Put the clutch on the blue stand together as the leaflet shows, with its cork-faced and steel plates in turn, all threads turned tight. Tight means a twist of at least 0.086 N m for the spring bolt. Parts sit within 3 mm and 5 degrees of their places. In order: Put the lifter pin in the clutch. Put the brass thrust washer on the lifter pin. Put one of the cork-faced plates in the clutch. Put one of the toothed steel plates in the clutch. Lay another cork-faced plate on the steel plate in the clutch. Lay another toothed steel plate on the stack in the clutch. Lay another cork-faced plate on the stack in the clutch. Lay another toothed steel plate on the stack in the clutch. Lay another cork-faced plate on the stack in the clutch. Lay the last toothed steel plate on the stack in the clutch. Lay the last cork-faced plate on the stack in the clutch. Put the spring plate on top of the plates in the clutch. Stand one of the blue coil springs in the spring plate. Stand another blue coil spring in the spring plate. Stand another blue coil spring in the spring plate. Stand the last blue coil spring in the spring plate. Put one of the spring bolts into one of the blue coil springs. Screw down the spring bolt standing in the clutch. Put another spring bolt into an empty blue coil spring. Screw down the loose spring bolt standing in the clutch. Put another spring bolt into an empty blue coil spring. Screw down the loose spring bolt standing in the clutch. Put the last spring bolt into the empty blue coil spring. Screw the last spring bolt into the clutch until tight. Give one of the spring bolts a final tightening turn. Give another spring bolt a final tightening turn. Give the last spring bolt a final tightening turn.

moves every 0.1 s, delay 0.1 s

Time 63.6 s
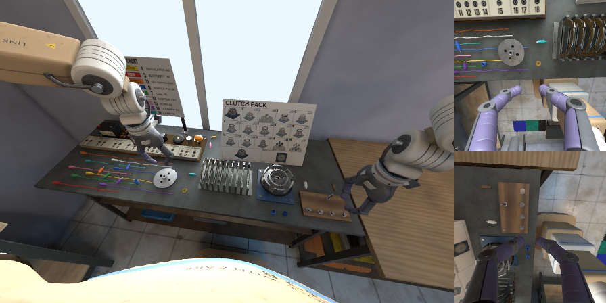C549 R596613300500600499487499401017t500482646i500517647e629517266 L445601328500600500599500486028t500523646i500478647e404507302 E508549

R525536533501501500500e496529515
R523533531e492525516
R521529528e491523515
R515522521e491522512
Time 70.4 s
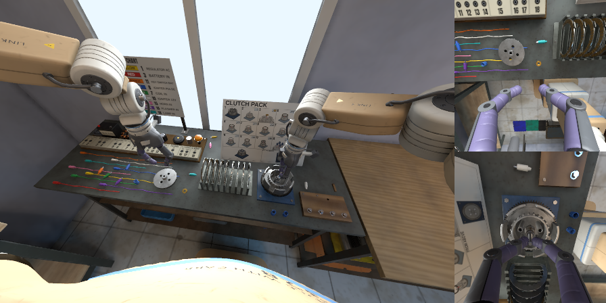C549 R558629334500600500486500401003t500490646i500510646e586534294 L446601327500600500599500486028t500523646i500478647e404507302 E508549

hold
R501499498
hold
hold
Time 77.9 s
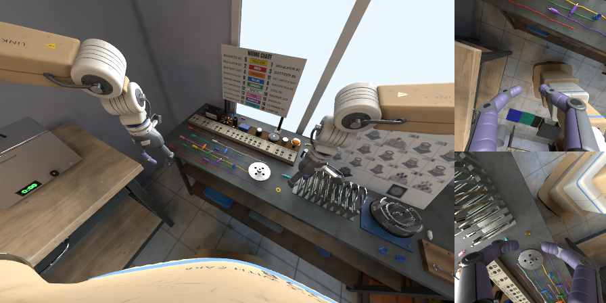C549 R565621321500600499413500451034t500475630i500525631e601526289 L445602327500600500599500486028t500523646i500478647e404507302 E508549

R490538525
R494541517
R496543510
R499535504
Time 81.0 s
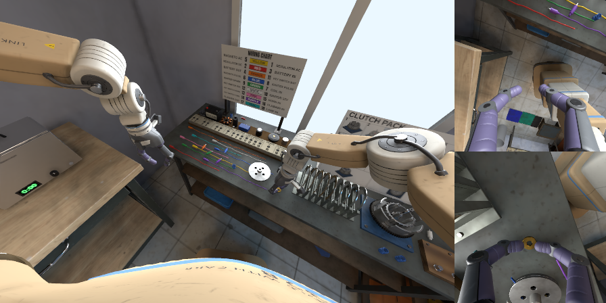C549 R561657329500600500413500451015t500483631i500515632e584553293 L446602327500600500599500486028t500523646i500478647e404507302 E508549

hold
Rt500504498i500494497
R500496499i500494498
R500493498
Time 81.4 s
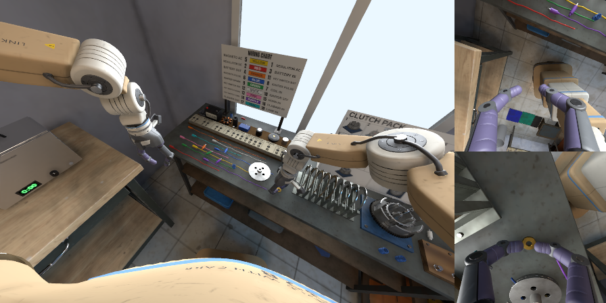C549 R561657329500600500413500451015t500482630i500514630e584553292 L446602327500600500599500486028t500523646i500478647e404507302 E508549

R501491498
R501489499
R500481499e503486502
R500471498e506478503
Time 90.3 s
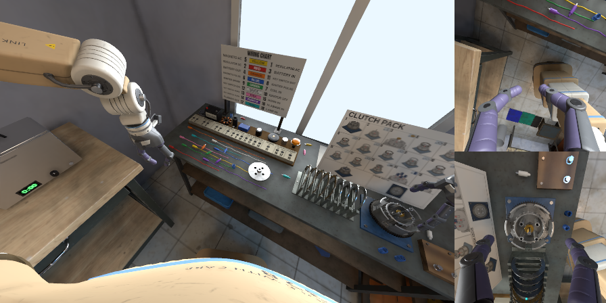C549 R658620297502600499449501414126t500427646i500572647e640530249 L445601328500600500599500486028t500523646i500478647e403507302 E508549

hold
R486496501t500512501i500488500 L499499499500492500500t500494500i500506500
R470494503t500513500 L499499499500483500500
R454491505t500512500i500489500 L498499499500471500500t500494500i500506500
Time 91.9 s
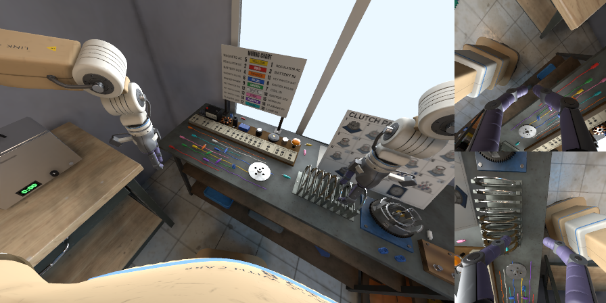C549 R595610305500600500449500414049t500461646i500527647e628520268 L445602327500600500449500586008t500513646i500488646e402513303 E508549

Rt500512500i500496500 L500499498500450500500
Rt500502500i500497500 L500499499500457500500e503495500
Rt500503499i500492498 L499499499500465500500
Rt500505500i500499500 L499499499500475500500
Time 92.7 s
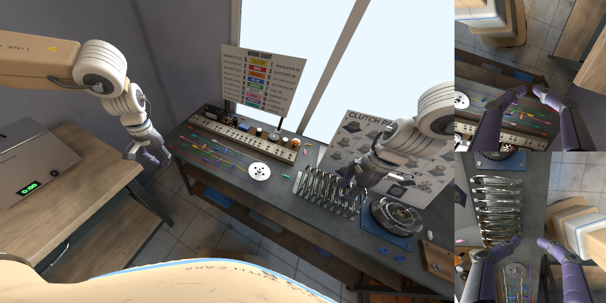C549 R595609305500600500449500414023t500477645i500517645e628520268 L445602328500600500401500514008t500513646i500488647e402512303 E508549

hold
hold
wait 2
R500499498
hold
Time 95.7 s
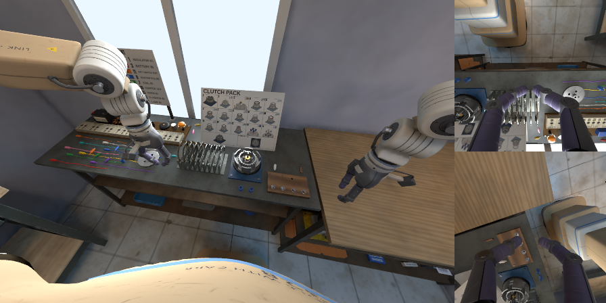C549 R594610305500600500449500414027t500478646i500522646e627520269 L445602328499600500401499514008t500513646i500488647e401512303 E508549

B497486493
B499493497
hold
hold
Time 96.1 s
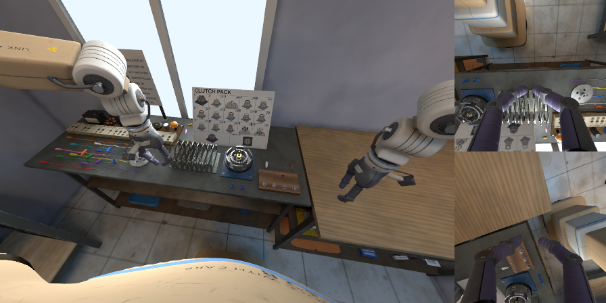C549 R594610306500600500449500414027t500478646i500522646e627520268 L445602328500600500401500514008t500513646i500488647e401512303 E508549

hold
hold
L497504508504500499500
L493510519508500499500
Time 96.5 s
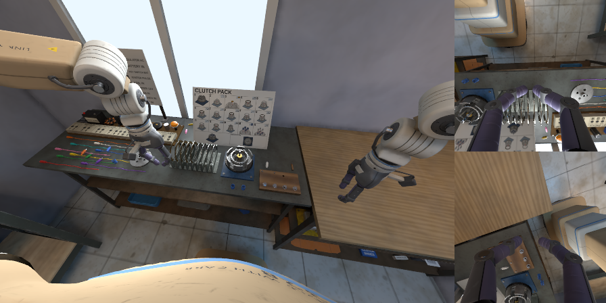C549 R595610305500600500449500414027t500478646i500522646e628520268 L445603329500600502401500514008t500513646i500488647e401513303 E508549

L489518530513500498500
L486523540517500497500
L485525544519500497500
L485526546521500497500
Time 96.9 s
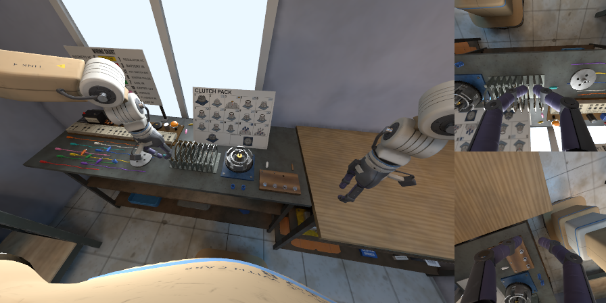C549 R595610305500600500449500414027t500478646i500522646e628520268 L440612346504597523401500514008t500513646i500488647e397521303 E508549

L486523542520500498500e490522498
L487520537517500498500e492521498
L490515528514500498500e494519499
L492511520511500498500e496513499
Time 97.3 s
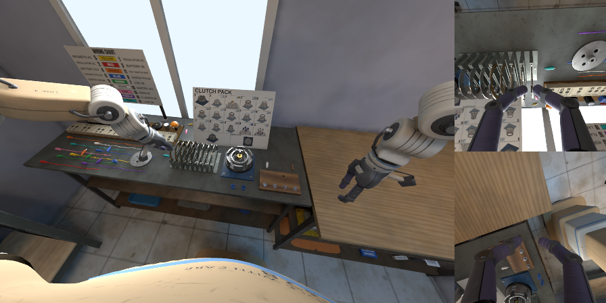C549 R595610305500600500449500414027t500478646i500522646e628520268 L435622363506589545401500514008t500513646i500488647e394530302 E508549

L496505509e498509500
Le499504499
hold
hold
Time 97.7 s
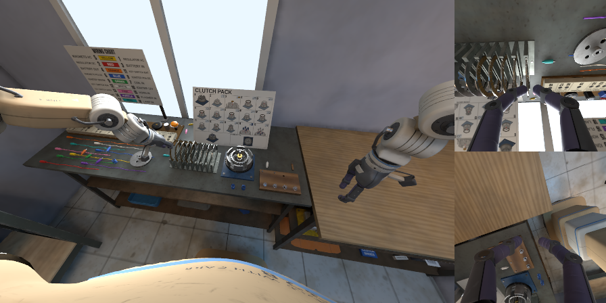C549 R595609305500600500449500414027t500478646i500522646e628520268 L434623365507587549401500514008t500513646i500488647e393531302 E508549

L500499499
hold
L501501500
L503506502
L504510503
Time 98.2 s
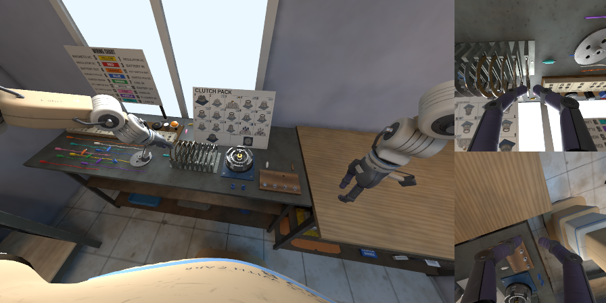C549 R595609305500600500449500414027t500478646i500522646e628520268 L435625366507587549401500514008t500513646i500488647e394532302 E508549

L504510503
L504508502t500496500i500505500
hold
Lt500496500i500505500
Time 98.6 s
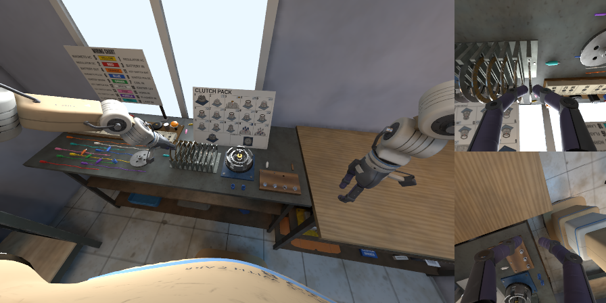C549 R595609305500600500449500414027t500478646i500522646e628520268 L436628367507587549401500514002t500510646i500491647e396535304 E508549

Lt500496500i500505500
Lt500495498i500509496
Lt500484491i500525485
L499496499t500474483i500538472
L499493499t500472481i500540469
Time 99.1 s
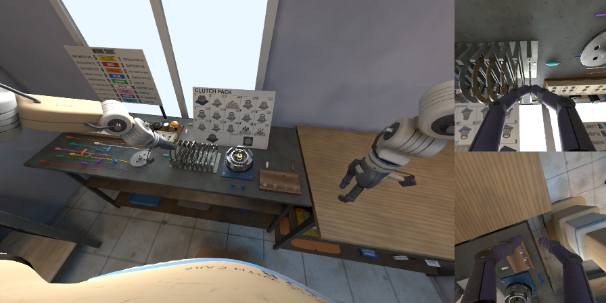C549 R595609305500600500449500414027t500478646i500522646e628520268 L436628367507587549401500514000t500507645i500494646e396534304 E508549

L500490499t500472482i500540469
L500488498
L500482498
L499473498500500499500
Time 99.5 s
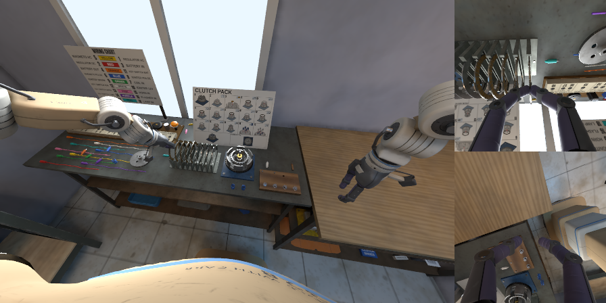C549 R595609305500600500449500414027t500478646i500522646e628520268 L436625367507587549401500514000t500506645i500494646e395533303 E508549

L497463497501499496500
L493452495501498493500
L494448494501498491500
L499452493501497489500
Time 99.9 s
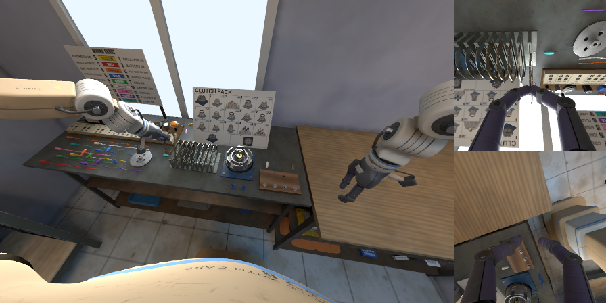C549 R595609305500600500449500414027t500478646i500522646e628520268 L434607366513585551401507513000t500506644i500494646e386525296 E508549

L510466492501496483500
L526488491502494475500
L538506490504492469500e486524489
L545514489504492467500
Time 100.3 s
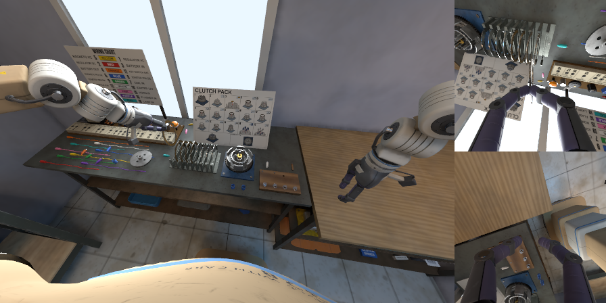C549 R595609305500600500449500414027t500478646i500522646e628520268 L442597363533577555407535506000t500506644i500494646e379529289 E508549

L548517488504492466500
L551520488505492465500
L553521488505492465500
L553522487505491465500e526557514
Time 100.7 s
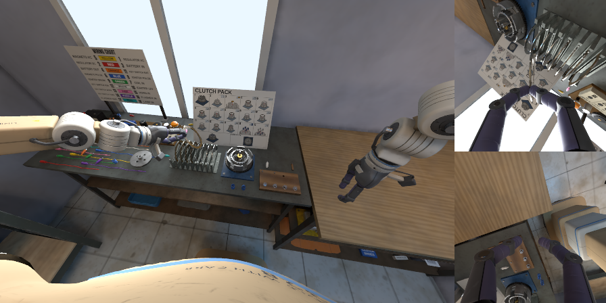C549 R595609305500600500449500414027t500478646i500522646e628520268 L464604359557552564434575499000t500506644i500494646e380546290 E508549

L555523487505491465500
L557524487505491466500
L558525487504491468500
L556524487504492472500
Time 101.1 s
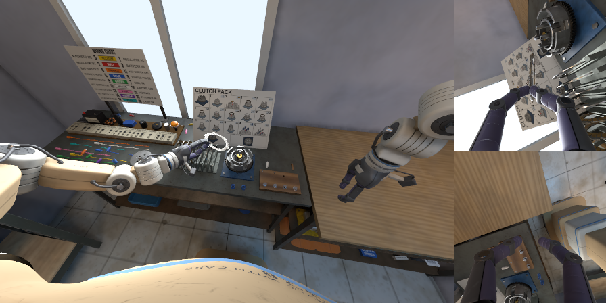C549 R595609305500600500449500414027t500478646i500522646e628520268 L488614355566518573477597497000t500506644i500494646e400575293 E508549

L548523489503494480500t500475483i500541468
L535524491502496490500e552535485
L521526494e537521488
L509526496e525515489
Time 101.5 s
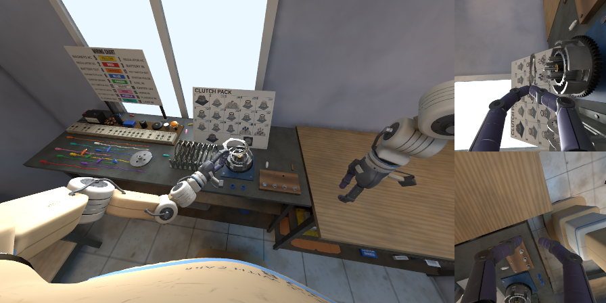C549 R595610305500600500449500414027t500478646i500522646e627520268 L505623352563500578500600500000t500505644i500494646e421592287 E508549

L501518497e515509492
L499508498e507504496
hold
hold
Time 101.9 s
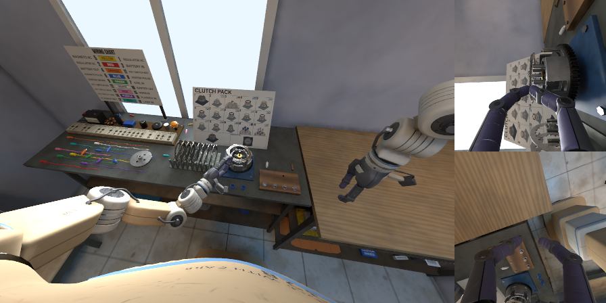C549 R595610305500600500449500414027t500478646i500522646e628520268 L506630352562500578500600500000t500505644i500494646e425594284 E508549

hold
hold
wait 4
L499499499500502499500
L498500500500505499500
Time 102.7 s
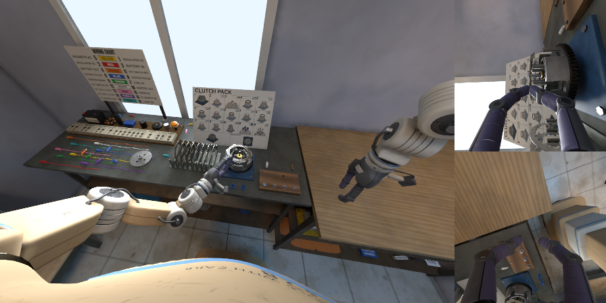C549 R595610305500600500449500414027t500478646i500522646e628520268 L506630352562500578500600500000t500505644i500494646e424594285 E508549

L498500500500506498500
L498499499501505498500
L499503499
L499507499t500475484i500541467
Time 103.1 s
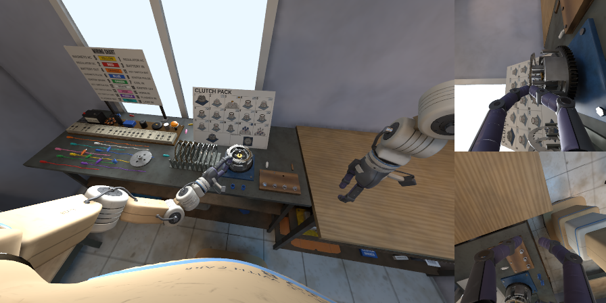C549 R595610305500600500449500414027t500478646i500522646e628520268 L506631352568498574502600501000t500505644i500494646e424594285 E508549

L499509499
L499509499
L499510499
L498511501
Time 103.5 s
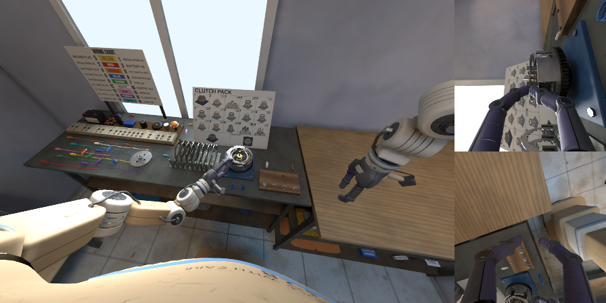C549 R595609306500600500449500414027t500478646i500522646e627520269 L506635352568497573503600501000t500505644i500494646e428596282 E508549

L498511501
L497510501
L497509500t500477485
Lt500480488i500545464
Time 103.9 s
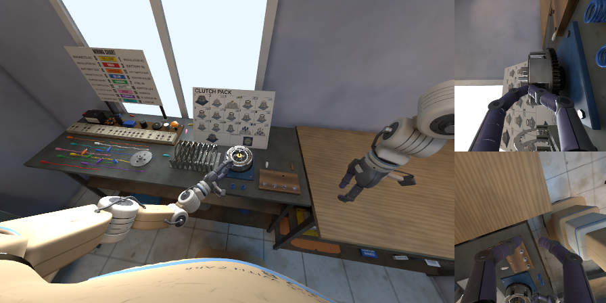C548 R595610306500600500449500414027t500478646i500522646e627520269 L506639352568497573503600501000t500499641i500494646e432599280 E508549

Lt500482488i500540469
Lt500484490i500538473
Lt500487493i500534478
Lt500489494i500531480
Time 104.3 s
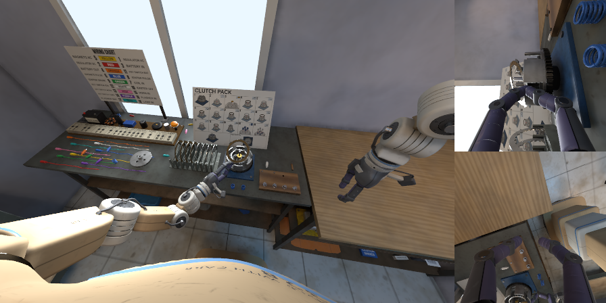C549 R595610306500600500449500414027t500478646i500522646e627520269 L506640352568498573503600501000t500499641i500493647e432599279 E508549

Lt500495497i500524485
L497499501t500505502i500509494
Lt500512505i500498499
Li500496499
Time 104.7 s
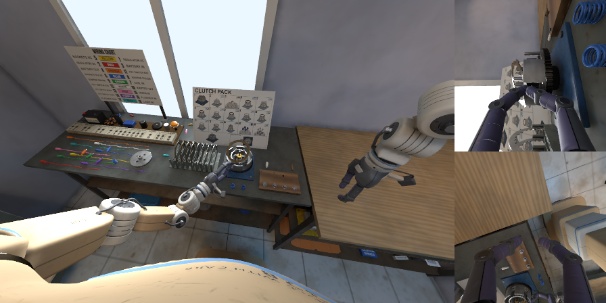C549 R595610306500600500449500414027t500478646i500522646e627520269 L506640352568498573502600501000t500501642i500492647e432599279 E508549

Lt500509504i500497500
Lt500506502i500497501
L497498501
L497498501t500505501i500498500
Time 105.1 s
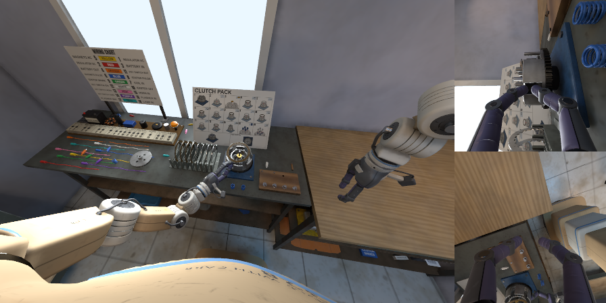C549 R595610306500600500449500414027t500478646i500522646e627520269 L506640352568498573503600501005t500510645i500488647e432599279 E508549

L495498499t500505501
L492499495i500500499
L486499489t500504501
L481497484500500501500
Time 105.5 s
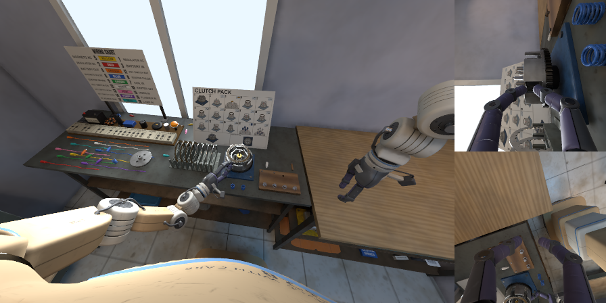C549 R595610306500600500449500414027t500478646i500522646e627520268 L504640350568498573502600500011t500514646i500487647e428599279 E508549

L483491486500502510500t500496499i500505499
L487486491500504521500t500490496i500512495e456466532
L489481495499506532500t500498499i500499500e455449541
L489477497499507540500t500501501i500497502e461439542
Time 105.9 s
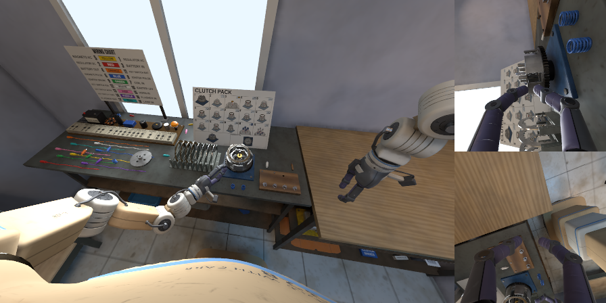C549 R595610306500600500449500414027t500478646i500522646e628520268 L498637345569513571481598500000t500509644i500494644e410586289 E508549

L490476498499508545500i500494503e473434539
L490477500499510547500e491430539
L488480505499509544500e508435535
L486485511499507539500e522446529
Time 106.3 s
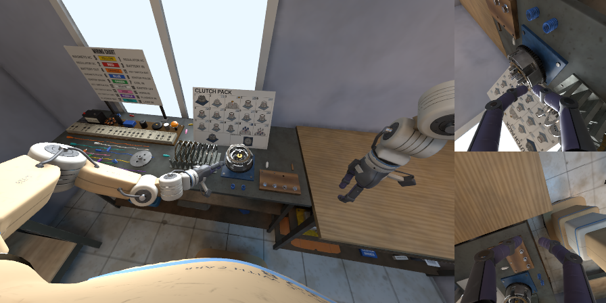C549 R595610305500600500449500414027t500478646i500522646e628520268 L495630345558551564432573503007t500512646i500488647e404565301 E508549

L485487516499506536500e534456525
L483490520499505535500e546466520
L483493522499504534500e551474516
L487494519499503528500
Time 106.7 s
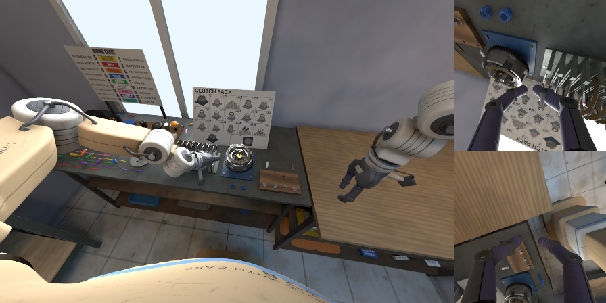C549 R595610305500600500449500414027t500478646i500522646e628520268 L487626352527576559404524513008t500512646i500488647e420544313 E508549

L491495512499501519500
L495496506500500511500
hold
hold
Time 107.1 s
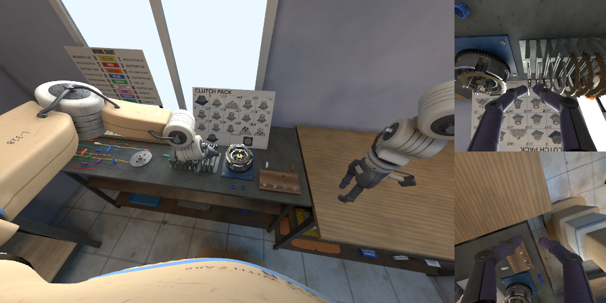C549 R595610305500600500449500414027t500478646i500522646e627520268 L483625356509581558401500515008t500512646i500488647e428542314 E508549

hold
L500493496499499501500
L502487494497498501500
L510485498491494500500
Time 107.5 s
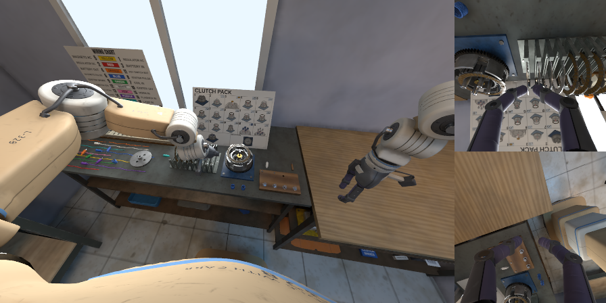C549 R595610305500600500449500414027t500478646i500522646e628520268 L484623356508581558401500514008t500512646i500488647e430540314 E508549

L518486505485490500500
L522487509482487501500
L521488509483488501500
L518489506486490500500
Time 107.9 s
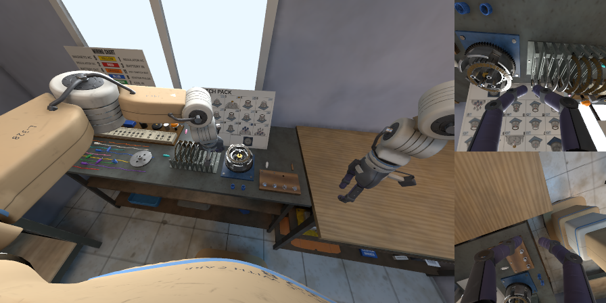C549 R595610305500600500449500414027t500478646i500522646e627520268 L491619358500592539400500499008t500512646i500488647e446536313 E508549

L511492504490493500500
L504495501
L500497499499499500500
hold
